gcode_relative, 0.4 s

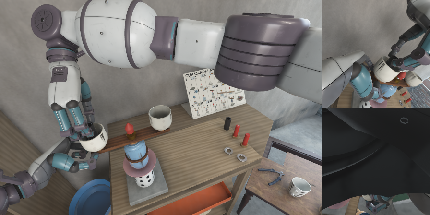R 748 162 396, 0 1 -100, -87 50 0, 35, tips 21 30 153, 34 85 155, 9 86 154. L 749 166 290, -25 -90 -37, -96 27 -1, 19, tips 25 -30 133, 26 -85 136, 9 -55 78. Camera 374 142 652, 69 -41 -59, -57 -82 -10

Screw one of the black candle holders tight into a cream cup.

T1 G91 G1 X-0.1 Y-1.2 Z-0.1 A0.0 B0.0 C-0.5 S26.1
T1 M100 (thumb) 0.0 4.3 -0.3
T1 M100 (index) 0.0 -5.0 0.0
T1 M100 (middle) 0.0 -3.9 0.0
T2 G91 G1 X0.0 Y0.0 Z0.0 A0.0 B0.0 C0.0 S4.6
